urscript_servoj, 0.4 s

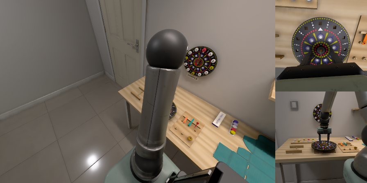R joints 47 17 -17 129 9 35 9, 213 -340 66, 0 0 -100, -99 -16 0, 60. Torso joints 459. Base. Camera -7 97 672, 53 -46 -72, -66 -76 0
servoj([0.8280, 0.3017, -0.3042, 2.2428, 0.1516, 0.6162, 0.1648])
rq_move(116)
set_torso([0.459])
set_base([0.000, 0.000, 0.0000])

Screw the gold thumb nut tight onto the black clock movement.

servoj([0.8247, 0.2853, -0.3093, 2.2385, 0.1417, 0.6369, 0.1666])
